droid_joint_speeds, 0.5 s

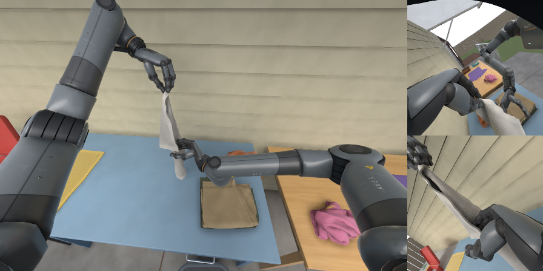R joints 63 47 -84 116 148 39 12, 522 122 1179, 12 99 -12, 99 -12 0, 44, tips 17 17 123, 26 77 124, 6 77 124, -15 77 121. L joints 77 40 -19 61 112 -111 -48, 603 135 1416, -17 -22 -96, 17 95 -25, 0, tips 19 -37 124, 24 -55 126, 6 -51 126, -13 -47 121. Torso joints 862. Base. Head 0 43. Camera 133 0 1623, 73 0 -68, 0 -100 0

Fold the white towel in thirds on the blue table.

[0.00, -0.13, 0.01, 0.03, 0.21, 0.40, -0.21, 0.54, 0.000, 0.000, 0.000, 0.000, 0.000, 0.000, 0.000, 0.000, 0.000, 0.000, 0.000, 0.000, 0.00, 0.00, 0.00, 0.01, 0.00, 0.00, 0.00, 1.00, 0.000, 0.000, 0.000, 0.000, 0.000, 0.000, 0.000, 0.000, 0.000, 0.000, 0.000, 0.000, 0.000, 0.000, 0.000, 0.000, 0.00, 0.00]
